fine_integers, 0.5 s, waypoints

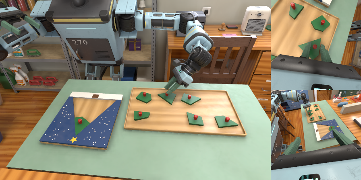R 412 -129 343, 15 85 -51, 99 -10 13, 110. L 421 489 50, 14 -61 -78, -97 -23 0, 32. Base. Camera 1134 442 593, -78 -13 -61, -13 99 -4
41217,-12931,34271,-16631,-16179,-10783,11000,42149,48890,5009,20612,-16303,7253,3175,0,0,0

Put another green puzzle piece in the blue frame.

41219,-12920,34279,-16628,-16180,-10783,11000,42314,48426,3210,20519,-16393,7250,3175,0,26,0
